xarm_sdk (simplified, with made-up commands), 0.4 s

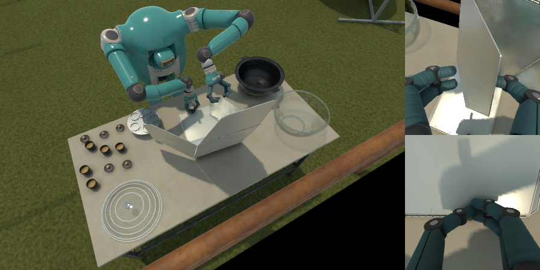R 342 93 20, 17 6 -98, -3 -100 -7, 0, tips 0 -5 142, 12 6 144, -12 5 142. L 553 175 317, 67 13 -74, 28 -96 9, 46, tips 0 32 129, 12 -31 131, -12 -31 131. Base. Camera 1191 -214 1185, -48 21 -85, 41 91 0
right.set_servo_cartesian([342.3, 93.2, 20.4, -175.9, -9.4, -2.4])
right.set_gripper_position(0)
right.move_thumb(0.0, -4.5, 141.6)
right.move_index(11.5, 5.9, 144.4)
right.move_middle(-11.5, 4.7, 141.5)
left.set_servo_cartesian([553.0, 175.2, 316.6, 172.9, -42.2, 21.2])
left.set_gripper_position(310)
left.move_thumb(0.0, 32.1, 129.4)
left.move_index(11.5, -31.2, 130.9)
left.move_middle(-11.5, -30.6, 131.0)
base.move(0.0, 0.0, 0.0)

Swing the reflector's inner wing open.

right.set_servo_cartesian([341.1, 90.9, 11.5, -176.3, -9.3, -2.3])
right.move_thumb(0.0, -6.6, 143.1)
right.move_index(11.5, 5.7, 144.4)
right.move_middle(-11.5, 9.1, 144.7)
left.set_servo_cartesian([526.0, 264.5, 331.3, 184.8, -39.9, 4.9])
left.set_gripper_position(309)
left.move_thumb(0.0, 32.0, 129.7)
left.move_index(11.5, -30.8, 130.9)
left.move_middle(-11.5, -30.7, 130.9)
base.move(-0.1, -0.2, 0.0)
